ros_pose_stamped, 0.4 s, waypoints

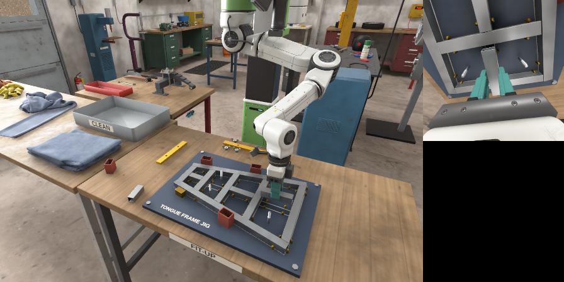R 693 325 88, 0 7 -100, -100 -1 0, 25. Base. Camera 1353 443 658, -75 -42 -50, -48 87 -1
pose: {position: {x: 0.6929, y: 0.3253, z: 0.0877}, orientation: {x: -0.711, y: 0.703, z: 0.025, w: 0.026}}
gripper: {position: 0.0245}
base: {forward: 0.0000, left: 0.0000, turn_left: 0.000}

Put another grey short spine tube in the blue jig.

pose: {position: {x: 0.6925, y: 0.3290, z: 0.0807}, orientation: {x: -0.710, y: 0.703, z: 0.025, w: 0.026}}
gripper: {position: 0.0003}
base: {forward: 0.0000, left: -0.0002, turn_left: 0.000}
